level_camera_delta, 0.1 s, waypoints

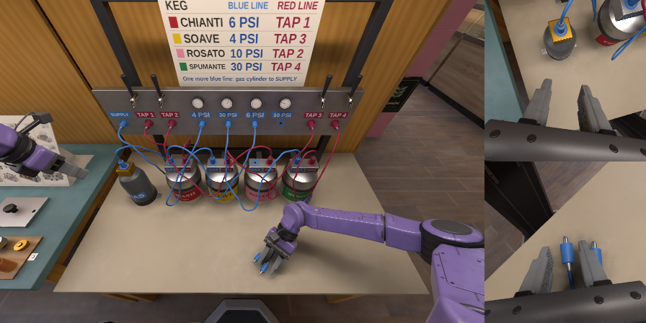R 84 712 160, -46 69 -56, -77 0 64, 38. L -473 409 332, 15 94 31, 91 -1 -42, 38. Base. Head 1 48. Camera 738, 0 74 67, 100 0 0

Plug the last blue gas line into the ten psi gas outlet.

R500505500500500500500 L500500500500501500500 B500500500 E499499
